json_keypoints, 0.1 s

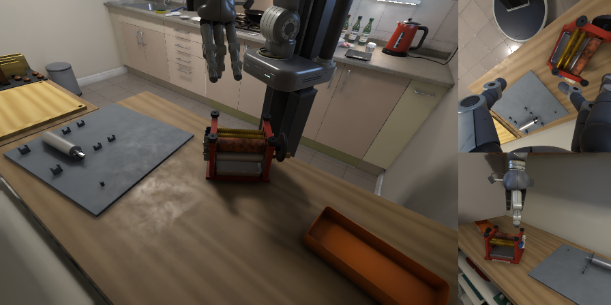R 428 135 280, -3 -6 -100, 26 96 -7, 104, tips 0 -69 177, 30 124 157, 0 59 178, -30 123 158. Base. Camera 745 682 480, -45 -62 -65, -84 54 7
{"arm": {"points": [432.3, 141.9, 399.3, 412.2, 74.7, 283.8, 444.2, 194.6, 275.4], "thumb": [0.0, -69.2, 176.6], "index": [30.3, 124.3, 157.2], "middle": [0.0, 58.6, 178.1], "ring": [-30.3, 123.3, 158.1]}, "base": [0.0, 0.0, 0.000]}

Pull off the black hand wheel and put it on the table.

{"arm": {"points": [418.5, 191.2, 392.1, 393.5, 125.4, 277.3, 432.1, 241.2, 267.8], "thumb": [0.0, -64.2, 175.6], "index": [30.3, 125.6, 156.8], "middle": [0.0, 61.5, 178.0], "ring": [-30.3, 125.1, 156.4]}}
